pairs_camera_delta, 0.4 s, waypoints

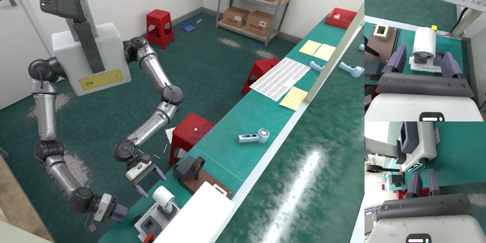R -245 380 836, 88 42 23, -46 86 20, 18. L -106 240 756, 66 75 -4, -67 56 -49, 78. Base. Camera 932, -1 -66 -75

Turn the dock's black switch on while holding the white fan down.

R: position x=-37 y=-18 z=-10 rotation rx=+0.0 ry=+0.0 rz=-0.3 | L: position x=-31 y=-40 z=-4 rotation rx=+0.1 ry=-0.1 rz=-0.2 | base forward=+0 left=+0 turn_left=+0.0
